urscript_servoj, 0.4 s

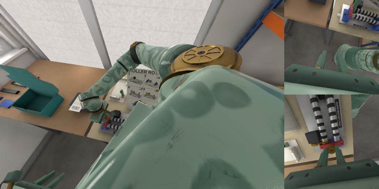R joints 68 36 -101 107 -142 86 -148, 364 -146 103, 1 0 -100, -34 94 0, 22. L joints 48 58 -80 124 -139 61 -20, 339 144 154, 16 -45 -88, -94 -33 0, 32. Torso joints 494. Base. Head -60 55. Camera 61 -62 671, 29 -49 -82, -86 -50 0
servoj([1.1822, 0.6363, -1.7652, 1.8653, -2.4870, 1.4977, -2.5827]) # right
rq_move(203) # right
servoj([0.8444, 1.0038, -1.3925, 2.1710, -2.4249, 1.0677, -0.3574]) # left
rq_move(181) # left
set_torso([0.494])
set_base([0.000, 0.000, 0.0000])
set_head([-1.0428, 0.9618])

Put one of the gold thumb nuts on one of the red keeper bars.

servoj([1.1658, 0.6225, -1.7751, 1.8393, -2.4982, 1.4797, -2.5820]) # right
rq_move(254) # right
set_base([0.000, 0.000, 0.0003])
